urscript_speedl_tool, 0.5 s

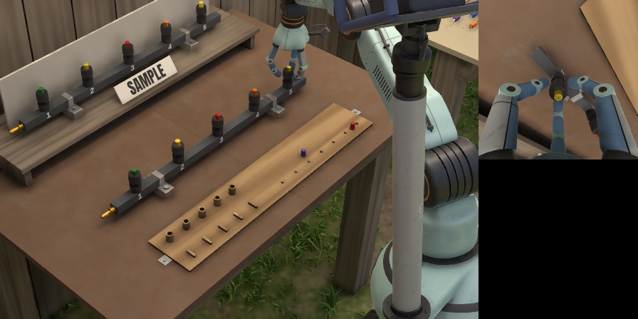R 152 1213 1773, 0 100 0, -36 0 -93, 36, tips 0 -26 146, 22 13 147, -23 13 147. Base. Camera 2109, 1 65 76, 100 -2 0

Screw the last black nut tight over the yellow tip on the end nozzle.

speedl(in_tool([0.000, 0.000, 0.000, -0.01, 0.00, -0.99]), a=5)
rq_move(191)
set_thumb([0.000, 0.000, 0.000])
set_index([0.000, 0.000, 0.000])
set_middle([0.000, 0.000, 0.000])
set_base([0.000, 0.000, 0.000])
